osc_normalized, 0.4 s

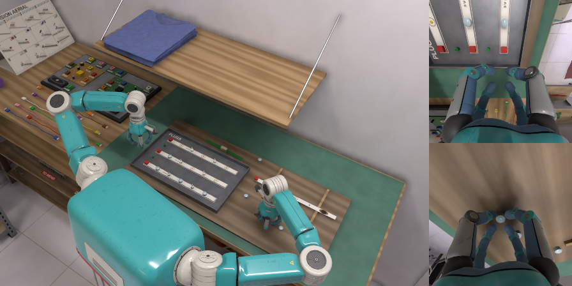R 431 -255 851, 0 0 -100, 41 -91 0, 25, tips 0 -19 123, 20 0 123, 0 20 123, -20 0 124. L 335 336 946, 0 0 -100, -59 -81 0, 29, tips 0 21 123, 21 0 123, 0 -21 123, -21 0 123. Base. Camera -349 -623 2116, 54 45 -71, 66 -75 3

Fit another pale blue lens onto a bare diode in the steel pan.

[-0.002, 0.000, -0.038, 0.000, 0.000, 0.000, 1.00, 0.000, 0.031, -0.012, -0.036, 0.000, -0.015, 0.000, -0.040, -0.015, 0.040, 0.000, -0.015, 0.000, 0.000, 0.000, 0.000, 0.000, 0.000, 0.54, 0.000, 0.000, 0.000, 0.000, 0.000, 0.000, 0.000, 0.000, 0.000, 0.000, 0.000, 0.000, 0.000, 0.000, 0.000]
